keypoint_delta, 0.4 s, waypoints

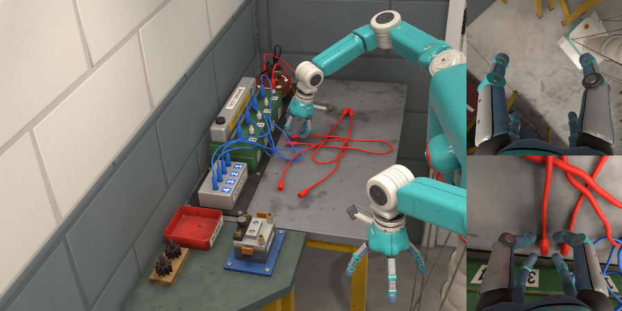R 119 1052 1706, -22 98 2, -77 -16 -62, 39, tips 0 -26 123, 26 0 123, 0 27 123, -26 0 123. L 235 897 889, 1 100 1, 4 -1 100, 126, tips 0 73 123, 73 0 123, 0 -73 123, -73 0 123. Base. Camera 1881, -5 55 83, 100 9 0

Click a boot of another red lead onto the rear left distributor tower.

R499511499499499502499499502t500500500i500500500m500500500r500500500 L500500500
